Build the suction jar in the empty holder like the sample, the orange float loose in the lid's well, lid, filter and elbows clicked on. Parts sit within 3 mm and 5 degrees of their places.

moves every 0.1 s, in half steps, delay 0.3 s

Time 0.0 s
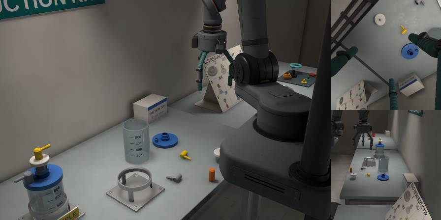C525 R539610541500600501439501421128e555505493

hold
R498500502500498500500
R493498505500494500500
R485494510500486500500
R474488517500476498500
R461484524498466498500
R449482529498456498500e483512528
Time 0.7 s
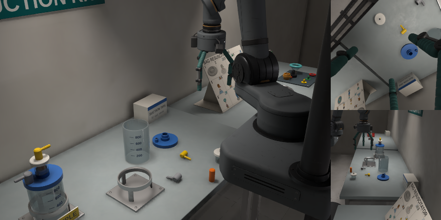C525 R537610542500600501443501418128e554505494

R439480527500448500500e479514530
R429478526500442500500e471516529
R417474521500438500500e463522528
R406474514500434498500e459526526
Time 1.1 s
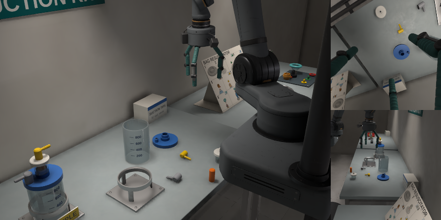C525 R527606548502600500471501404128e550508499

R401476503498432500500e453528523
R400476493498430500500e450528517
R401478483500432502500e451530511
R401478471500434502500e451532503
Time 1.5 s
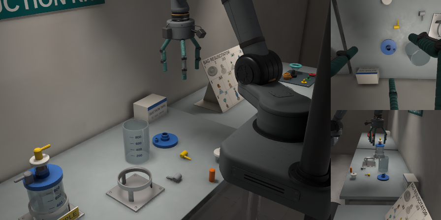C525 R507600551503600500520500402128e540513505

R408480462500438502500e452534499
R416484457498442504500e456530493
R425488454498448504500e461532490
R435490453498454504500e465530490
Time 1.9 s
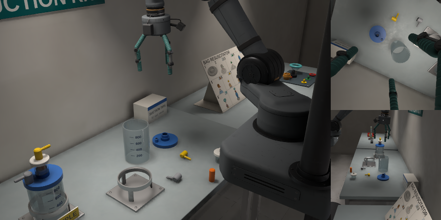C525 R486595545503600501565499424128e529520506

R447492454500460504500e471526489
R460494461500470502500e477520487
R473496471498478502500e485512490
R484498482498486502500e492510495
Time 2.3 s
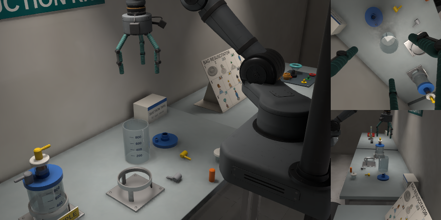C525 R472593535501600501587499451128e521527504

R493498493
hold
hold
hold
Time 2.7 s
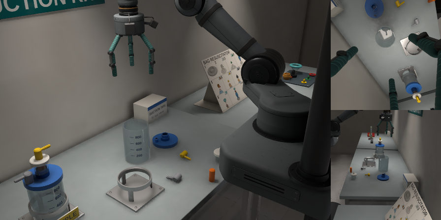C525 R468592531500600500592500461128e518529502

R502504500
R502510500e502508500
R500518500e500520500
R498530500e500532500
R498540500e500538500
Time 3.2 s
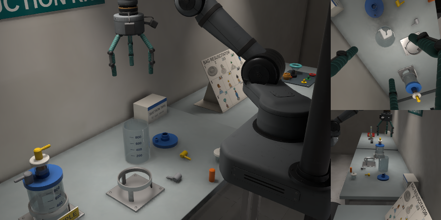C525 R468593531500600500592500461128e519529503

R500548500e502542500
R502550500e502544500
R502548500e502544500
R500544500e500544500
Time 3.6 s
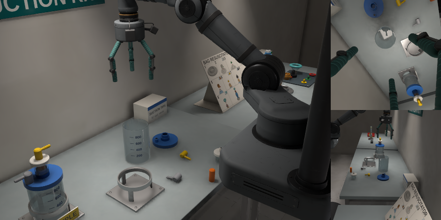C525 R468600531500600500592500461128e519537503

R500544500e500546500
R500544500e500544500
R500544500e500544500
R500542500e500544500
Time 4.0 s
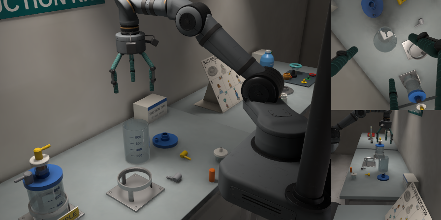C525 R468610531500600500592500461128e519547503

R500542500e500544500
R500544500e500544500
R500542500e500542500
R500542500e500542500
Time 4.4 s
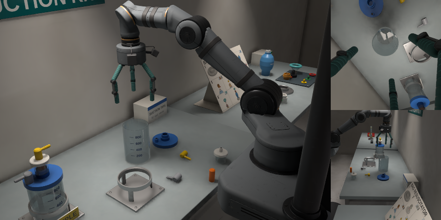C525 R468620531500600500592500461128e519557503

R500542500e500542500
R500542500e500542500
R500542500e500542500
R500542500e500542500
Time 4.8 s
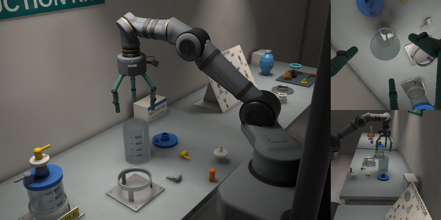C525 R468629531500600500592500461128e519566503

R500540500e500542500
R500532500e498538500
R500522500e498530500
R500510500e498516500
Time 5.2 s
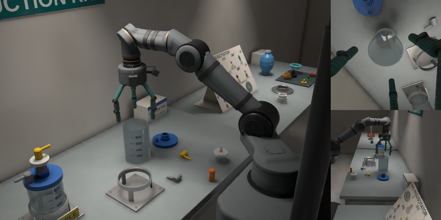C525 R468638531500600500592500461128e519575503

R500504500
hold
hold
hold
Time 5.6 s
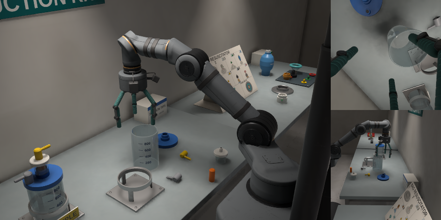C525 R468642531500600500592500461128e519579503

R511492487500508500500
R523484470500518500500
R540488450500526500500
R549500439500532500500
R542510448500528500500
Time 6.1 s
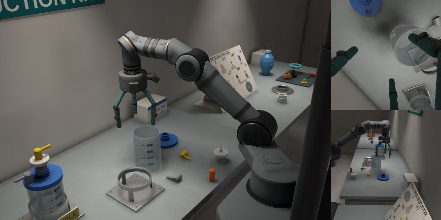C525 R469641529500600500590500457128e522577501

R528514465498520500500
R512512483498510498500
hold
hold
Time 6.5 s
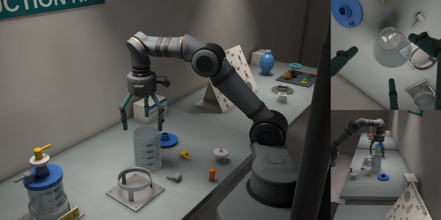C525 R478641518499600501580501440128e533572494

R500500500
R500504500
R500518498
R500532498500500500483
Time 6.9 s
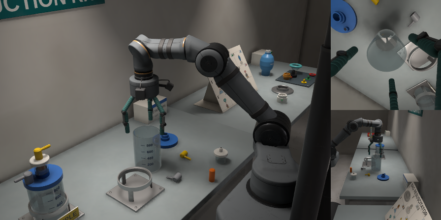C525 R479642517500600500578500438128e533572494

R500538498e502520500
R500536498
R500522500
hold
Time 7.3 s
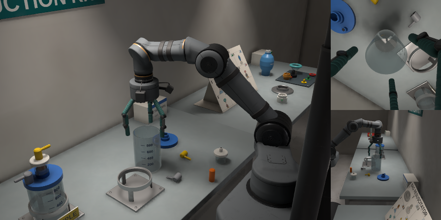C525 R479647516500600500578500438124e533575494

hold
R500500500500500500481
hold
hold
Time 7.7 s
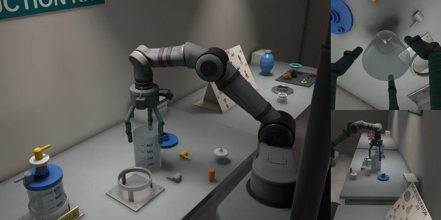C525 R479651516500600500578500438111e533576494

hold
hold
hold
R500500500
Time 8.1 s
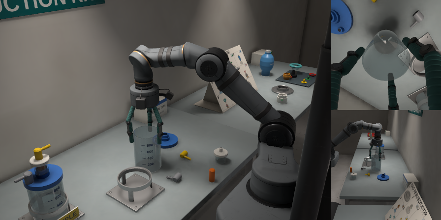C525 R479651516500600500578500438100e533576494

hold
R500500500500500500504
hold
hold
